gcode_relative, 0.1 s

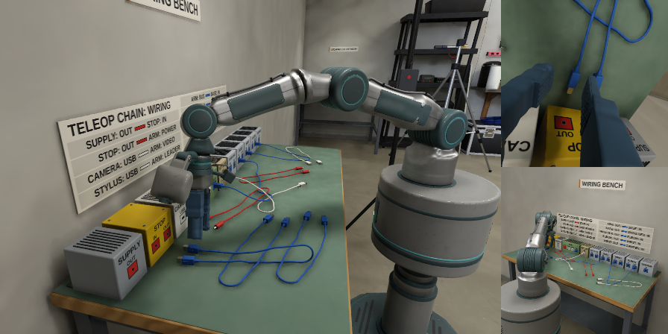R 484 654 875, -10 25 -96, -35 90 27, 40. Base. Camera 93 1097 1239, 46 -82 -34, -87 -49 0

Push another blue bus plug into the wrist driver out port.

G91 G1 X0.3 Y-0.4 Z-0.2
